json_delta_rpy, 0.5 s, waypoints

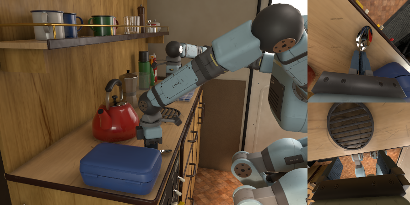R 593 69 947, 0 0 -100, 0 -100 0, 94. L 586 478 814, 0 0 -100, -49 87 0, 6. Camera 381 1182 1212, 25 -92 -29, -96 -27 0

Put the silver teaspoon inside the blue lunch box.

{"right": {"position": {"x": 0.0, "y": 0.0, "z": -0.1}}, "left": {"position": {"x": -1.3, "y": -1.1, "z": 19.2}, "grip": 0.00}}
